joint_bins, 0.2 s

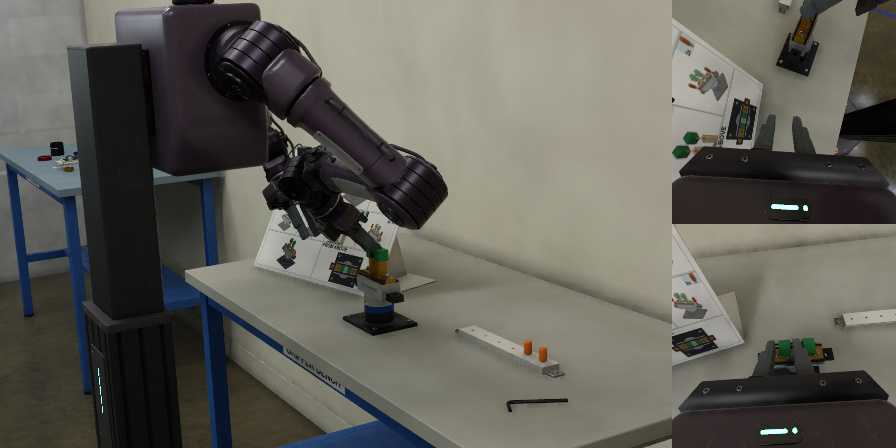R joints 40 29 -88 122 -32 -94 -59, 374 -5 149, 69 -1 -73, -2 -100 0, 24. L joints 85 85 -120 125 -35 5 -134, 349 209 145, 14 -56 -82, -97 -26 1, 24. Torso joints 830. Base. Camera -551 -1636 621, 45 86 -22, 88 -47 -5

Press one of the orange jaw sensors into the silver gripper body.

124 128 133 131 128 125 124 56 128 128 128 128 128 128 128 55 128 128 128 128
